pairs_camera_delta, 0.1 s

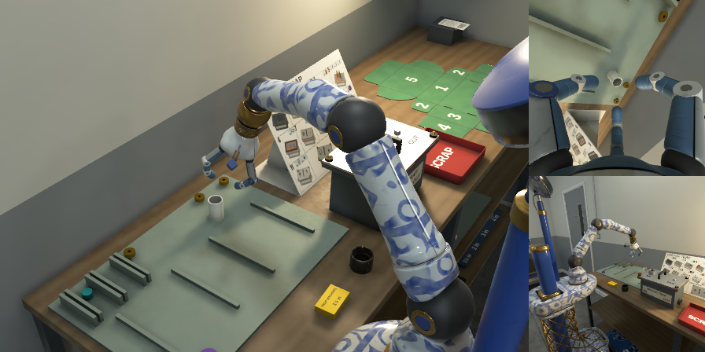R -89 0 1428, -33 68 65, -70 -64 32, 58, tips 0 -37 139, 32 18 138, -32 18 138. Base. Camera 1057, -1 -81 -59

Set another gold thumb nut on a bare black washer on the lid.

position x=-52 y=+9 z=+1 rotation rx=+1.2 ry=+0.0 rz=+4.2 grip=+1 thumb thumb_x=+0 thumb_y=+0 thumb_z=+0 index index_x=+0 index_y=+0 index_z=+0 middle middle_x=+0 middle_y=+0 middle_z=+0 | base forward=+0 left=+0 turn_left=+0.0
